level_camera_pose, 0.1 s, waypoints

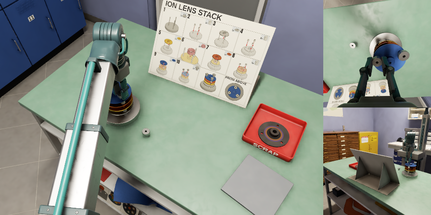R -155 700 623, 0 100 0, -80 0 61, 24. Camera 845, -2 78 62, 100 3 0
R461675406500600500420500561024

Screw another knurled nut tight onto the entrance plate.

R461675406500600500494500600021
